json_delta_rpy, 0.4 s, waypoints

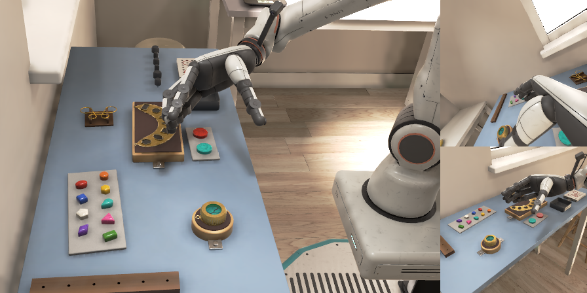R 510 70 150, -1 93 -36, 100 0 -1, 136, tips 21 -15 175, 30 148 177, 6 149 178, -18 150 173, -40 147 146. Base. Camera 591 923 684, -9 -81 -57, -100 6 8

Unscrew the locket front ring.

{"arm": {"position": {"x": 0.5, "y": -0.2, "z": -0.5}, "rotation": {"roll": 0.1, "pitch": 0.0, "yaw": 0.0}}, "base": {"forward": -4.9, "left": 58.4, "turn_left": 0.0}}
